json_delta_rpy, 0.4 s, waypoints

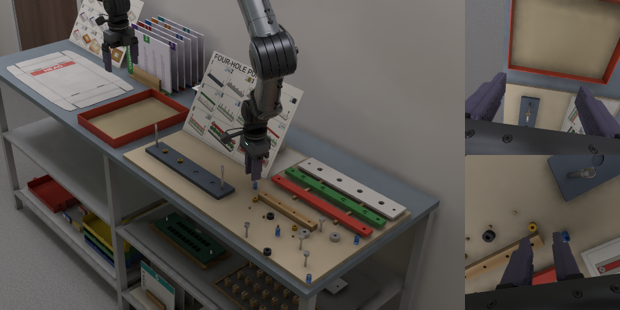R 87 -313 109, 0 1 -100, 29 96 1, 29. L 40 291 266, 0 0 -100, 100 0 0, 94. Base. Camera -1023 -1422 1145, 58 62 -53, 74 -67 2

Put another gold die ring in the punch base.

{"right": {"position": {"x": -3.7, "y": -18.6, "z": -22.0}, "rotation": {"roll": -0.1, "pitch": 0.0, "yaw": 0.0}}, "left": {"position": {"x": 0.1, "y": 0.4, "z": 0.1}, "rotation": {"roll": 0.1, "pitch": 0.0, "yaw": 0.0}}, "base": {"forward": 0.0, "left": 0.1, "turn_left": 0.0}}
